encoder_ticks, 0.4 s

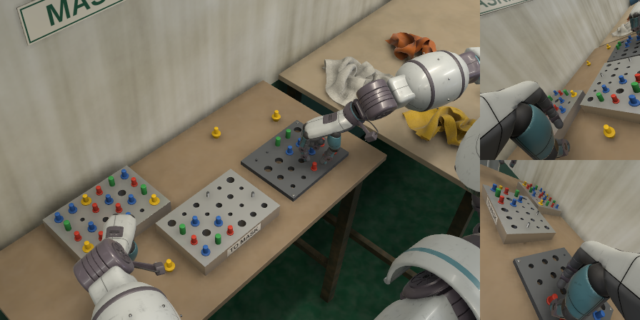R joints 130 49 -95 126 64 -55 45, 656 -25 879, 5 4 -100, 75 66 6, 11, tips 22 35 154, 23 80 155, 9 54 93. L joints 77 101 -43 105 125 -41 -36, 648 566 945, 20 -12 -97, -84 49 -23, 11, tips 21 -36 153, 23 -80 155, 9 -54 93. Torso joints 285. Base. Camera -91 840 2031, 54 -43 -72, -61 -79 1
3527,2604,972,3481,2777,1417,2558,11,22,35,154,23,80,155,9,54,93,2921,3194,1557,3237,3467,1578,1633,11,21,-36,153,23,-80,155,9,-54,93,285,0,0,2048

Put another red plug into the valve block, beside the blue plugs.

3505,2604,966,3481,2747,1423,2565,11,22,36,154,23,80,155,9,54,93,2920,3194,1557,3237,3466,1578,1633,11,21,-36,153,23,-80,154,8,-54,93,285,0,0,2048
